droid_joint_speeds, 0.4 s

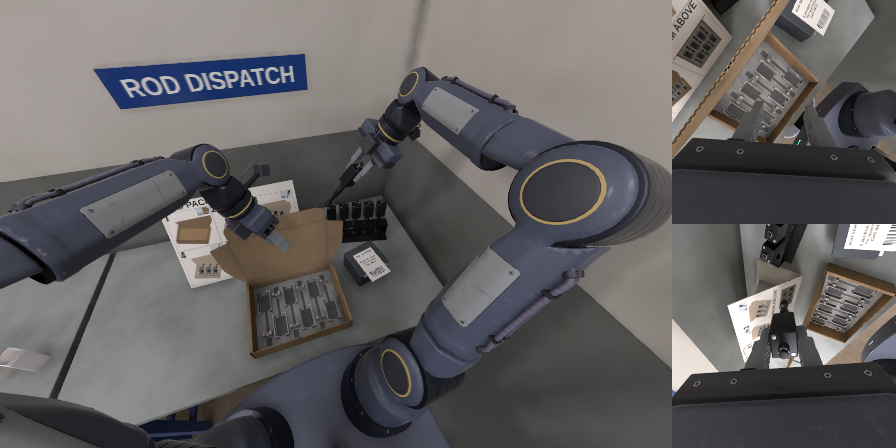R joints 3 7 -5 81 10 77 65, 473 -269 1244, 28 44 -85, -92 -13 -37, 30. L joints -26 24 9 90 1 71 -25, 392 -30 1169, -11 -36 -93, -85 -45 28, 50. Torso joints 576. Base. Head -23 48. Camera 45 -32 1588, 61 -26 -75, -39 -92 0

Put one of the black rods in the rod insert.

[0.10, -0.46, -0.07, 0.33, 0.16, 0.06, -0.60, 1.00, 0.10, 0.21, 0.22, -0.26, 0.14, 0.16, -0.63, 0.54, 0.000, 0.000, 0.000, 0.000, 0.00, 0.00]
